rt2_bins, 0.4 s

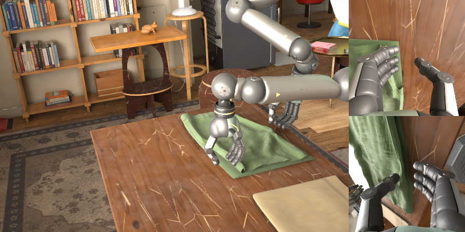R 341 -91 826, 54 10 -84, -83 -14 -54, 28, tips 0 -24 145, 23 22 147, 0 22 147, -23 22 146. L 627 117 846, 4 0 -100, 100 1 4, 30, tips 0 25 145, 23 -23 146, 0 -23 146, -23 -23 147. Base. Camera 1026 1182 1509, -21 -89 -41, -96 27 -8

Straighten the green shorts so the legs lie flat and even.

0 132 120 144 124 153 118 198 128 128 128 128 128 128 128 128 128 128 128 128 128 128 128 128 128 128 195 128 128 128 128 128 128 128 128 128 128 128 128 128 128 128
